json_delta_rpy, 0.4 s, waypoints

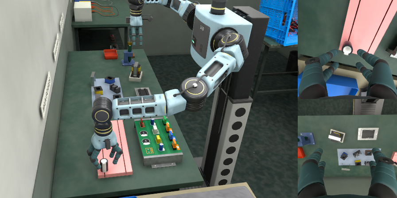R 361 -322 277, 0 0 -100, 0 100 0, 112, tips 19 -66 131, 19 66 131, -19 66 131, -19 -66 131. L 576 396 83, -1 -1 -100, -97 -26 1, 44, tips 19 30 131, 19 -30 131, -19 -30 131, -19 30 131. Base. Camera 596 1181 826, -18 -83 -52, -98 19 4

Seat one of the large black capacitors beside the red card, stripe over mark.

{"right": {"position": {"x": 0.2, "y": 0.1, "z": -0.1}, "rotation": {"roll": 0.1, "pitch": 0.1, "yaw": 0.0}}, "left": {"position": {"x": 0.9, "y": 0.2, "z": -4.4}, "rotation": {"roll": 0.3, "pitch": -0.3, "yaw": 0.0}, "grip": 0.40, "thumb": {"thumb_x": 0.0, "thumb_y": 0.1, "thumb_z": 0.0}, "index": {"index_x": 0.0, "index_y": -0.9, "index_z": -0.2}, "middle": {"middle_x": 0.0, "middle_y": -0.1, "middle_z": -0.1}, "ring": {"ring_x": 0.0, "ring_y": 0.1, "ring_z": -0.1}}, "base": {"forward": -0.2, "left": 0.2, "turn_left": 0.0}}
